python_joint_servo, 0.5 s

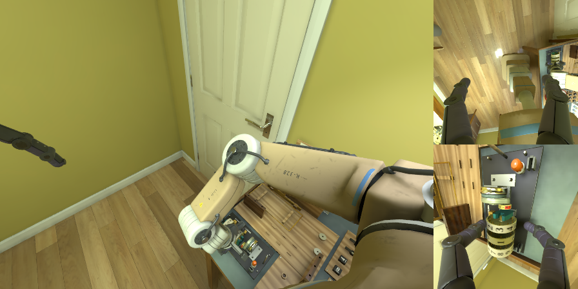R joints 72 -4 -134 85 -74 -19 86, 290 -237 52, 10 -45 -89, -19 87 -46, 67, tips 0 -43 146, 0 41 147. L joints 148 3 -132 80 -67 63 -113, 401 161 530, 0 0 -100, 0 -100 0, 126, tips 0 75 146, 0 -74 147. Torso joints 667. Base. Head -30 40. Camera 90 -42 738, 66 -38 -65, -50 -87 0
right.servo_j([1.252, -0.068, -2.344, 1.485, -1.295, -0.330, 1.505])
right.gripper.move(0.067)
right.move_thumb(0.000, -0.043, 0.146)
right.move_index(0.000, 0.041, 0.147)
left.servo_j([2.580, 0.049, -2.311, 1.397, -1.174, 1.093, -1.968])
left.gripper.move(0.126)
left.move_thumb(0.000, 0.075, 0.146)
left.move_index(0.000, -0.074, 0.147)
torso.move(0.667)
base.move(0.000, 0.000, 0.000)
head.move(-0.519, 0.700)

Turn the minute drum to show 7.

right.servo_j([1.250, -0.061, -2.354, 1.486, -1.305, -0.338, 1.509])
right.gripper.move(0.065)
right.move_thumb(0.000, -0.041, 0.147)
right.move_index(0.000, 0.042, 0.147)
head.move(-0.518, 0.700)
